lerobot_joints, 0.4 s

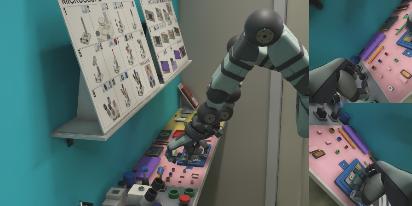R joints 115 -11 58 100 60 16 20, 465 69 14, -2 3 -100, 100 1 -2, 11, tips 14 22 91, 14 54 92, 5 38 53, -9 36 47. L joints 149 23 6 127 16 15 -14, 478 253 76, -1 0 -100, -100 -3 1, 11, tips 14 -22 91, 14 -56 92, 5 -36 62, -8 -34 55. Torso joints 671. Base. Camera 210 1266 591, 31 -91 -28, -95 -31 -5
{"right_j1.pos": 114.9, "right_j2.pos": -11.5, "right_j3.pos": 57.7, "right_j4.pos": 99.5, "right_j5.pos": 60.1, "right_j6.pos": 16.2, "right_j7.pos": 20.4, "right_grip.pos": 14, "right_thumb_x.pos": 14.2, "right_thumb_y.pos": 22.2, "right_thumb_z.pos": 91.2, "right_index_x.pos": 14.5, "right_index_y.pos": 54.2, "right_index_z.pos": 92.2, "right_middle_x.pos": 5.2, "right_middle_y.pos": 37.6, "right_middle_z.pos": 53.3, "right_ring_x.pos": -8.6, "right_ring_y.pos": 35.9, "right_ring_z.pos": 47.4, "left_j1.pos": 149.0, "left_j2.pos": 22.8, "left_j3.pos": 5.7, "left_j4.pos": 126.8, "left_j5.pos": 15.6, "left_j6.pos": 15.4, "left_j7.pos": -13.8, "left_grip.pos": 14, "left_thumb_x.pos": 14.3, "left_thumb_y.pos": -22.2, "left_thumb_z.pos": 90.7, "left_index_x.pos": 14.3, "left_index_y.pos": -56.2, "left_index_z.pos": 91.8, "left_middle_x.pos": 5.4, "left_middle_y.pos": -36.2, "left_middle_z.pos": 61.9, "left_ring_x.pos": -8.3, "left_ring_y.pos": -33.8, "left_ring_z.pos": 55.4, "t1.pos": 670.7, "forward.pos": 0.0, "left.pos": 0.0, "turn_left.pos": 0.0}

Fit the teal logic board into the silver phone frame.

{"right_j1.pos": 117.9, "right_j2.pos": -7.6, "right_j3.pos": 58.5, "right_j4.pos": 104.0, "right_j5.pos": 60.4, "right_j6.pos": 15.6, "right_j7.pos": 20.3, "right_grip.pos": 22, "right_thumb_x.pos": 13.6, "right_thumb_y.pos": 16.9, "right_thumb_z.pos": 90.6, "right_index_x.pos": 14.0, "right_index_y.pos": 60.7, "right_index_z.pos": 91.7, "right_middle_x.pos": 5.2, "right_middle_y.pos": 36.6, "right_middle_z.pos": 57.8, "right_ring_x.pos": -8.6, "right_ring_y.pos": 34.4, "right_ring_z.pos": 51.4, "left_j1.pos": 134.5, "left_j2.pos": 17.3, "left_j3.pos": 10.3, "left_j4.pos": 116.4, "left_j5.pos": 16.7, "left_j6.pos": 19.0, "left_j7.pos": -6.6, "left_grip.pos": 13, "left_thumb_x.pos": 14.2, "left_thumb_y.pos": -22.1, "left_thumb_z.pos": 90.7, "left_index_x.pos": 14.7, "left_index_y.pos": -55.7, "left_index_z.pos": 91.7, "left_middle_x.pos": 5.4, "left_middle_y.pos": -36.4, "left_middle_z.pos": 61.6, "left_ring_x.pos": -8.3, "left_ring_y.pos": -34.0, "left_ring_z.pos": 55.6, "t1.pos": 670.9, "forward.pos": -0.1, "left.pos": -0.2, "turn_left.pos": 0.0}
